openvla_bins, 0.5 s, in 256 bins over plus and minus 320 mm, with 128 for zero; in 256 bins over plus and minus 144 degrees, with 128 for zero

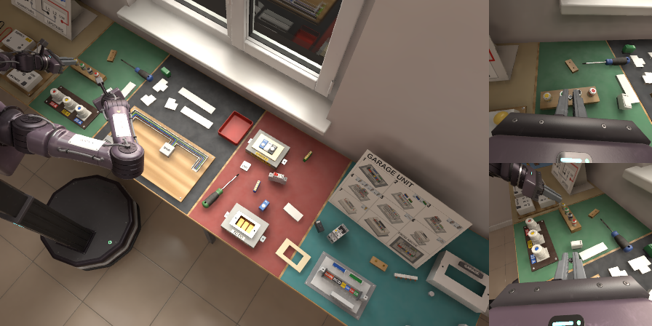R -573 -278 1561, -44 -33 84, 82 -53 22, 8. L -764 -451 1679, 53 -24 81, 70 66 -26, 8. Base. Camera 1508, 1 -38 -92

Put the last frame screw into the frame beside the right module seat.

128 128 128 128 128 128 13 91 150 111 128 133 139 15 128 128 128
